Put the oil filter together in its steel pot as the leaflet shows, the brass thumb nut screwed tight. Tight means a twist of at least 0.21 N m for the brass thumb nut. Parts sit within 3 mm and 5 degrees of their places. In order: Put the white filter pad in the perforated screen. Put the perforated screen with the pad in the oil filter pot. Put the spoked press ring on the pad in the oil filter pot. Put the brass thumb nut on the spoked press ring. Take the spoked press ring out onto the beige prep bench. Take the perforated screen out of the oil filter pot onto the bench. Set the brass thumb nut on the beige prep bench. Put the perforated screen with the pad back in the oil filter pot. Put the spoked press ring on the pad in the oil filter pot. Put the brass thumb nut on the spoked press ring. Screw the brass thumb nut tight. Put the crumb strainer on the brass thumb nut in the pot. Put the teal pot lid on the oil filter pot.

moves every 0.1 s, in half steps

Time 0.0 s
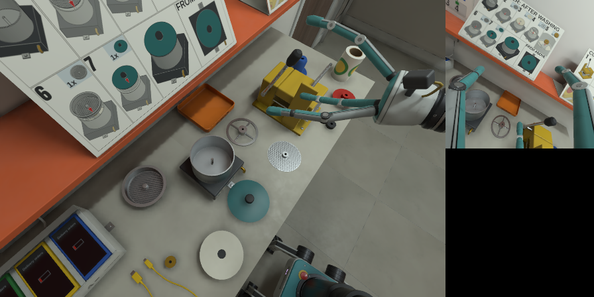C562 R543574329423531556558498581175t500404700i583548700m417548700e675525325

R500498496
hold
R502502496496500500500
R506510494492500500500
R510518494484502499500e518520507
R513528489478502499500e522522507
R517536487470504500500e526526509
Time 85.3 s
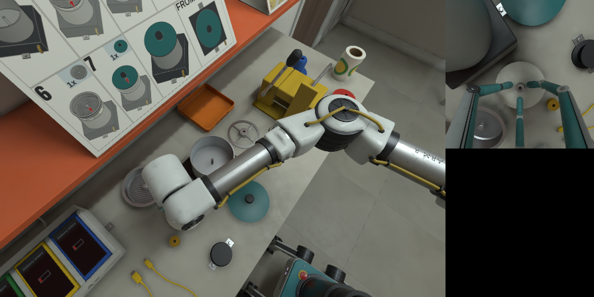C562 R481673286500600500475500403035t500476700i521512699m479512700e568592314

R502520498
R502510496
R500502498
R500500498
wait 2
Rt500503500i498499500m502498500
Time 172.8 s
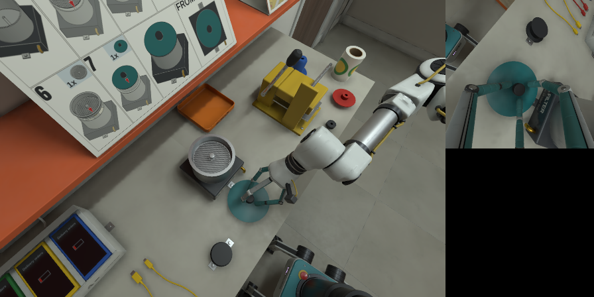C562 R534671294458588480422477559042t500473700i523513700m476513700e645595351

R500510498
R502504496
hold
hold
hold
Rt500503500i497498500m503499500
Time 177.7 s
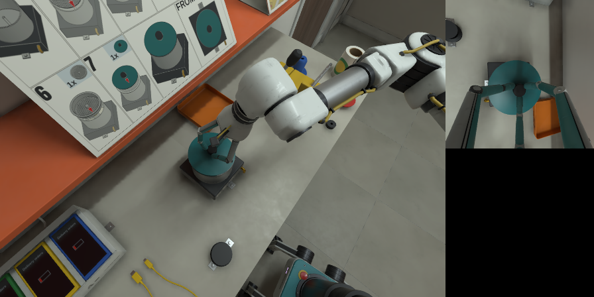C562 R502638321468595505468485593024t500481699i516509700m483509699e612577346

R500510496
R502504496
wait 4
R500500498t500504499i496497498m505496498
Rt500499500i499500500m500500501
Ri501500500m499500500
Rt500499500i501501500m499501500
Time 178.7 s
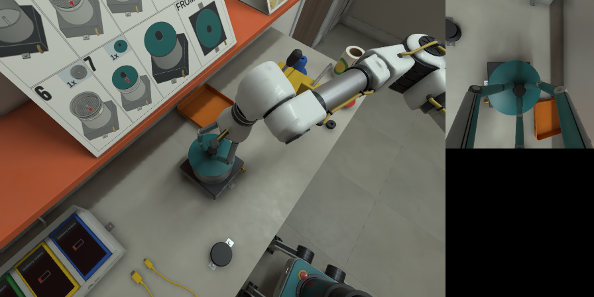C562 R502639321468595505468484593028t500480699i517510700m482510700e612578346

Rt500498500i502501500m498501500
R502498496t500497500i502502500m498501500
Rt500494500i506504500m495503500
hold
hold
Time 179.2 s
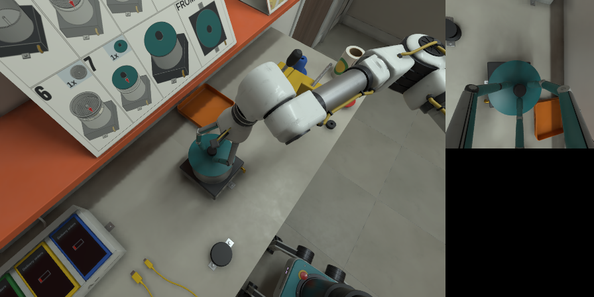C562 R502640321468595505468484593041t500473699i523514700m477513700e612578346

hold
R504488498
R510472495
R515454483502500504500t500498500i502501500m498501500e514480503
R520444463504498508500e520478505
R521444441507496514500t500496500i504502500m497502500e520480505
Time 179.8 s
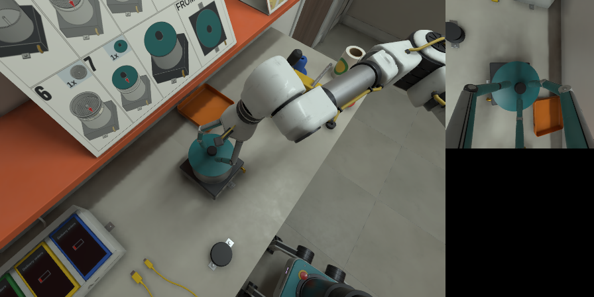C562 R504634319466594505468483593045t500471699i525515700m475514700e614575347

R520452421509494520500e516484503
R517458409511492521500t500496500i504502500m496503500e512492503
R517462403511492523500t500497500m497502500e502496500
R517462403511492523500t500496500i504502500m496502500e496498498
R517464403511492523500t500496500m497502500e490498497
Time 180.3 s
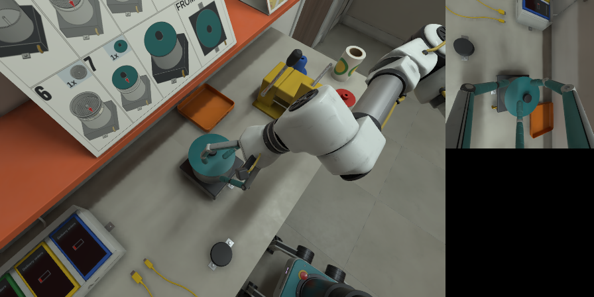C562 R507624302452587511467471590056t500465699i530517700m470517700e615573347

R515466409511492521500t500496500i504502500m496502500e486494495
R514472421509494520500
R509478443507496514500
R506486464
R501492482502498504500
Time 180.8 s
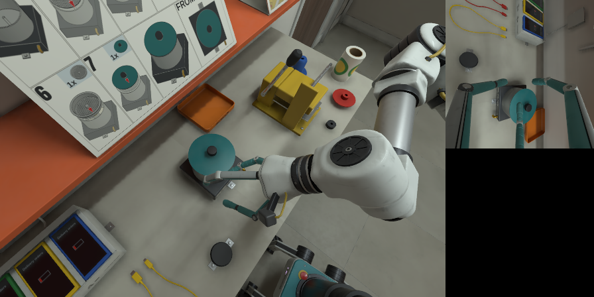C562 R508619287441579514468461586064t500462699i534519700m467519700e611572345

hold
hold
hold
hold
hold
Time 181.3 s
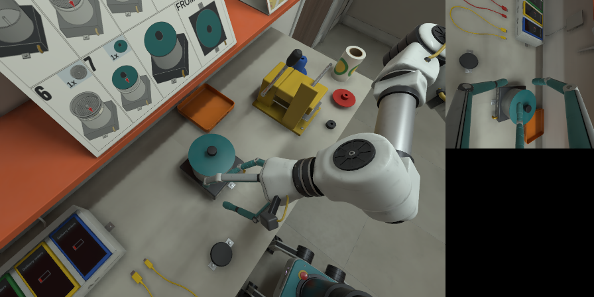C562 R508618286440579514468460586064t500462699i534519700m467519700e610572345

hold
hold
hold
hold
hold
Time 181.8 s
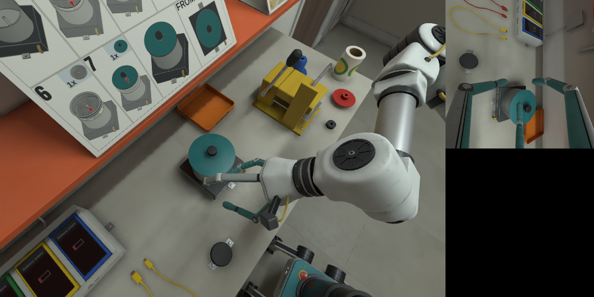C562 R508618286440579514468460586064t500462699i534519700m467519700e610572345

done
